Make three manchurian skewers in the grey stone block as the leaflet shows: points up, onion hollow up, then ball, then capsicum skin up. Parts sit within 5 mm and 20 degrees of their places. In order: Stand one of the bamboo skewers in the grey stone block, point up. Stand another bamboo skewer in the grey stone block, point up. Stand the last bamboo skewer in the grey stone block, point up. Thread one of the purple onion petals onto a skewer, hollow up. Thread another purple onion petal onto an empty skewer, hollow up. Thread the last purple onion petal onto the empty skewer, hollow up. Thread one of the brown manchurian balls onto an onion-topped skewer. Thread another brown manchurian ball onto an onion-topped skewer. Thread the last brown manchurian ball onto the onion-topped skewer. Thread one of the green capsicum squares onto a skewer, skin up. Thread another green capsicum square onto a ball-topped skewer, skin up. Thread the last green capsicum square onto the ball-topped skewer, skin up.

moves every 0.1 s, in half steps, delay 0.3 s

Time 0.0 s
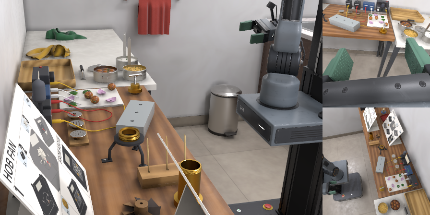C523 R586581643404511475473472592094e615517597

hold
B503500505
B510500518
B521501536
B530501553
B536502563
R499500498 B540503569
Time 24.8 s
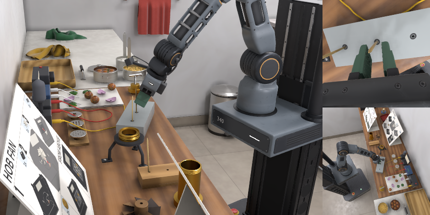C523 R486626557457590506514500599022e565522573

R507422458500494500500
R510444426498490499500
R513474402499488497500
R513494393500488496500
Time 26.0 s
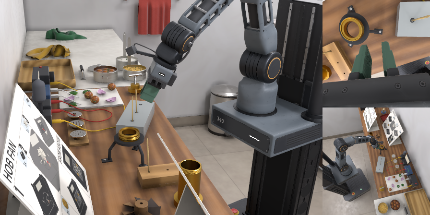C523 R493606512458591498496500600022e570521565

R515510399497488501500
R513514410497488501500
R510520422498490499500
R507526434500492500500
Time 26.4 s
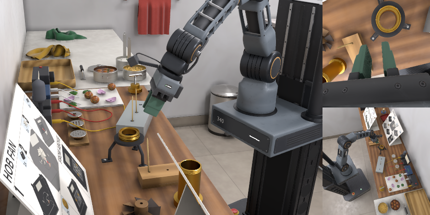C523 R496607490458591495487500599022e566526554

R506526445500494500500
R507522455
R504512474500498500500
hold
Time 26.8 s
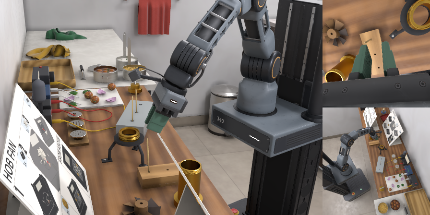C523 R498612474459591492481500598022e563532544

R500500500
hold
R500502500
R498514499499498495500
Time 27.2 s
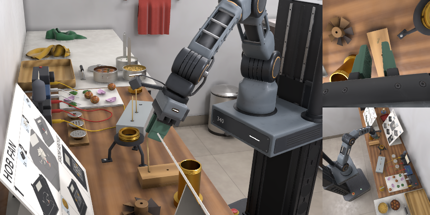C523 R498614470459591492480500598022e562536539

R497528501500498488500
R497542501
R500550500500500496500
R500550500
R498542499
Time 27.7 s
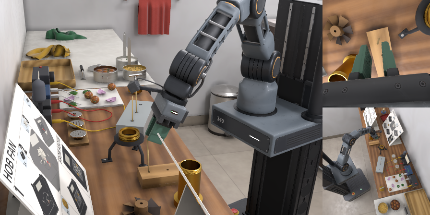C523 R498617470462592491479501598022e560537539

R500526500
hold
hold
hold
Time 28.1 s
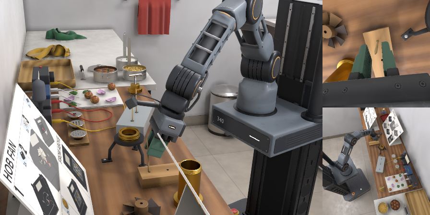C523 R498626469464593492479501598022e558540536

R499500502500500500478
hold
hold
hold
hold
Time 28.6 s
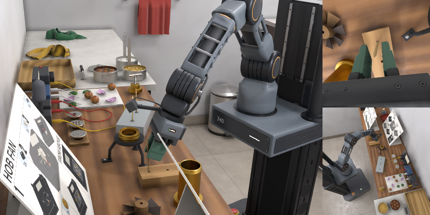C523 R498628470464593492479501598022e558541536

hold
hold
hold
R500496500
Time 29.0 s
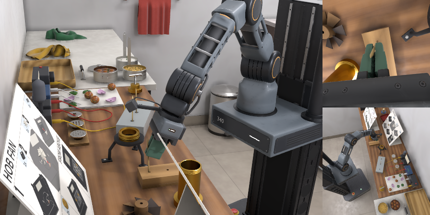C523 R498628470464593492479501598003e558541536

R500472500
R500442500
R502414501502502501500
R499402502
R500394500500500504500
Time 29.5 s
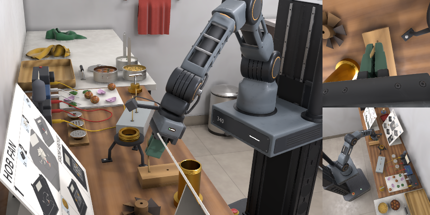C523 R498626470464593492479501598002e558540536

R499396506499500506500
R497412531499504506500
R493434561501510503500
R490464593503514499500
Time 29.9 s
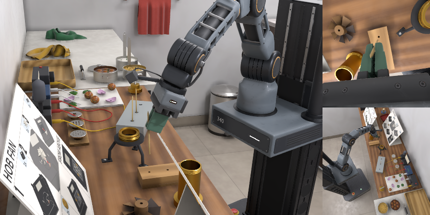C523 R498606470463593492480500598002e562535541

R491488611505516496500
R489500622503516495500
R489502622501516498500
R488502619500518500500
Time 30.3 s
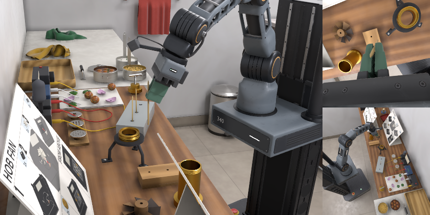C523 R497592481460592494485500599002e566528550

R490502620500518500500
R490500620500518500500
R488500619502518501500
R488500619501518503500
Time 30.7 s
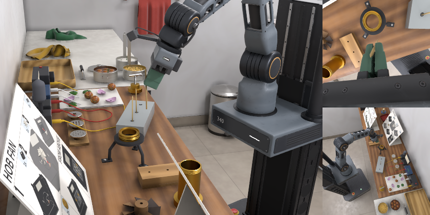C523 R495592506461592499497499600002e571521564

R487502621502518504500
R488500624502520504500
R488500624504520505500
R489500622503520507500
